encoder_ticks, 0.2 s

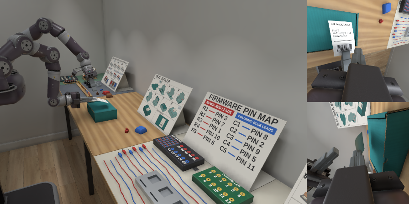R joints -31 55 46 90 32 -94 95, 506 -57 934, 100 -1 -10, -10 -1 -100, 0. L joints -19 54 -8 95 -128 -32 149, 531 -69 1000, 13 -49 -86, -15 -87 47, 0. Torso joints 779. Base. Camera 218 -1423 1396, 45 83 -34, 88 -48 1
1694,2678,2568,3074,2410,976,3132,0,1834,2662,1956,3129,592,1686,3738,0,779,0,0,2048

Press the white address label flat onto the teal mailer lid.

1703,2731,2547,3015,2398,1002,3115,0,1847,2726,1968,3062,653,1730,3575,0,779,0,0,2048
